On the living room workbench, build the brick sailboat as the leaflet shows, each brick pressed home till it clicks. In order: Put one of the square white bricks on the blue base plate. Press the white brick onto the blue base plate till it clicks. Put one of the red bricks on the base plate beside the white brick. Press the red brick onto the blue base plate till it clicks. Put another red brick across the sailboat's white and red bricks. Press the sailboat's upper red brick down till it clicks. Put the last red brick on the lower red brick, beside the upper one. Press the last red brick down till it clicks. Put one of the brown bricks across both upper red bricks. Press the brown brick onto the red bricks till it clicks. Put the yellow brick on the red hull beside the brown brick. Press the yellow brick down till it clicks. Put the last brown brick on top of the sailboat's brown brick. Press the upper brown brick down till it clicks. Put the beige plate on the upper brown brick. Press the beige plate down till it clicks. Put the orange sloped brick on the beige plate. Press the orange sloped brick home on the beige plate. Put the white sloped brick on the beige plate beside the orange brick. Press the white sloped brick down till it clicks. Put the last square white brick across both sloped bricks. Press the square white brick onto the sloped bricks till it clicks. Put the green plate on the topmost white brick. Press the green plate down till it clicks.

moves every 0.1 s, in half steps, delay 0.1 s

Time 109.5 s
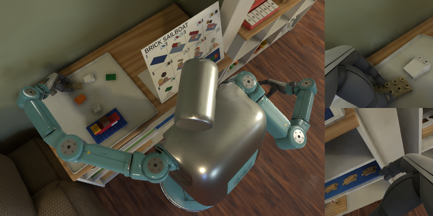C569 R637774377425555464485540591096t515488623i521606624m504606625e645737310 L405758375556582514524500403009t516472625i516439626m506456574e431720293

Lt500491498i501510497m500500497
Lt500494499i501507498
Lt500494498i501508497m500500497
Lt500492498i501510497m500500497
Lt500491497i501511496m500500497
Lt500490497i502512496m500500497
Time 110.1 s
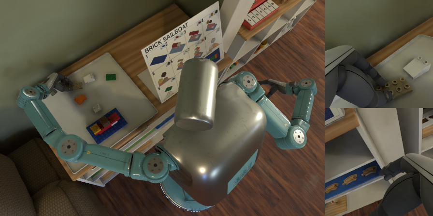C569 R637774377425555464485540591096t515488623i521606624m504606625e645737310 L405758375556582514524500403006t516470624i516440626m506456570e431720293

Lt500488497i502514496m500500497
L500500498i502514495m500500497
L500484498m500500497
L502464498t501488496m500500497
L511440490500496500500t501491498i502509497
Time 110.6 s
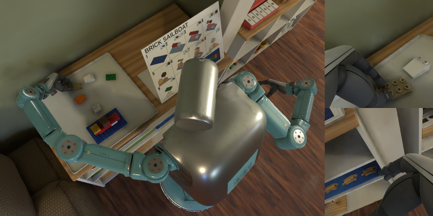C569 R637774377425555464485540591096t515488623i521606624m504606625e645737310 L405758374556582514524500403007t515470624i516441626m506456566e431719292

L521426478500490500500t500495498i501506498m500499498
L534418462500486500500m500499500e491460408
L547416452502486500500t501493498i501507498e497458397
L555418442502486500500t500491498i501508497
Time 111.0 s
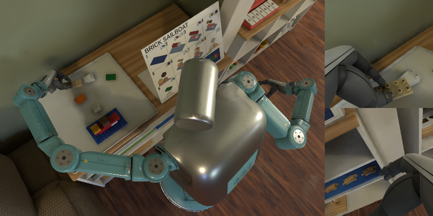C569 R637774377425555464485540591096t515488623i521606624m504606625e645737310 L409743370555582517530500405008t515471624i516442625m506455563e429713280

L559424438500486500500t501490498i502510497
L564432435500486500500t501489497i502511496m500500499
L569444430500486498500t501487497i502512496
L573458425500484498500t501487496i501513495
